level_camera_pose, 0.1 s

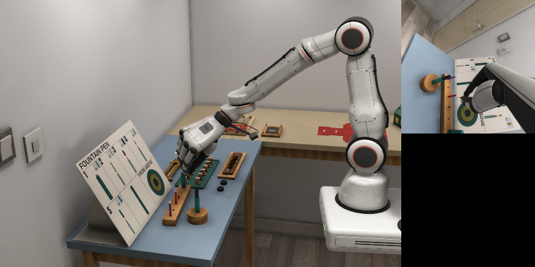R -60 711 1580, -39 89 24, -72 -13 -68, 0, tips 22 55 176, 23 78 178, 10 63 92, -14 60 82, -31 58 75. Base. Camera 863, -1 35 94, 100 3 0
R485678645461589524428487432000t500500500i500500500m500500500r500500500l500500500 B500500500

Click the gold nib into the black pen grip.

R489676633461589521432487427000t501507498i501493498m500500498r500501497l500501498
